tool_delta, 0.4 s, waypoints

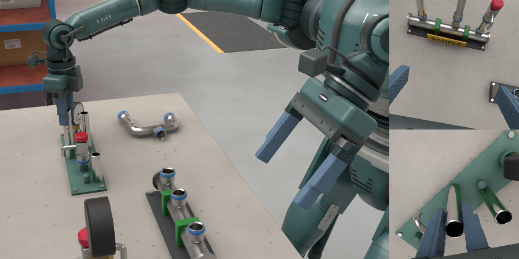R -307 554 1231, 0 100 0, 23 0 97, 21. L 118 354 617, -57 80 -17, -28 0 96, 110. Base. Camera 669, 0 43 90, 100 -1 0

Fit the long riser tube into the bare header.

R492494408500500500479 L500500499 B500500500
